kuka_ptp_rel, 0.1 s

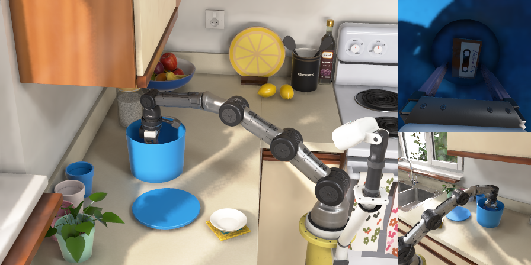R joints 20 55 3 42 0 80 -19, 577 -214 24, 0 0 -100, 2 100 0, 80. Camera 244 1577 1101, 9 -88 -47, -99 -10 1

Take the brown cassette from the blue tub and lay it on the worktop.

PTP_REL {A1 0.00, A2 -0.06, A3 0.14, A4 0.22, A5 0.00, A6 -0.31, A7 0.00}
